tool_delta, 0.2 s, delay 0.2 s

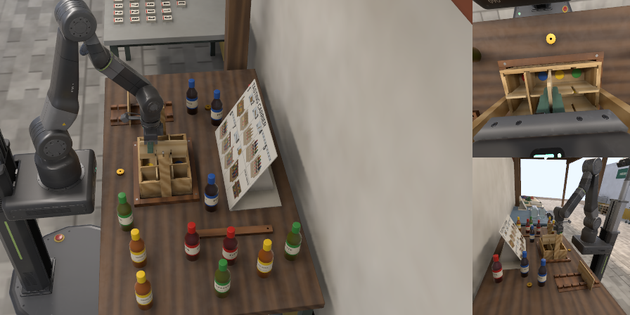R -262 1371 1393, -7 100 -1, -15 0 99, 5. Base. Camera 1500, 3 71 70, 100 -4 0

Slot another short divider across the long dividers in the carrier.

R500501518499495500495 B500500500
